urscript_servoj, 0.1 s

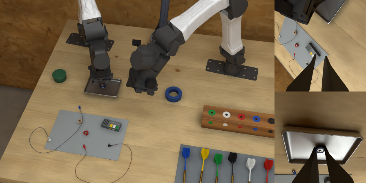R joints 32 -2 131 36 92 6, 284 -160 17, 25 12 -96, -43 90 0, 17. L joints 38 13 96 44 79 70, 347 -21 129, 24 -44 -87, -42 76 -50, 18. Camera 1205 297 1172, -61 -21 -76, -29 96 -3
servoj([0.5599, -0.0418, 2.2806, 0.6200, 1.6017, 0.1122]) # right
rq_move(198) # right
servoj([0.6675, 0.2190, 1.6759, 0.7595, 1.3711, 1.2266]) # left
rq_move(195) # left

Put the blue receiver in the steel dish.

servoj([0.5623, -0.0422, 2.2803, 0.6201, 1.6050, 0.1122]) # right
rq_move(134) # right
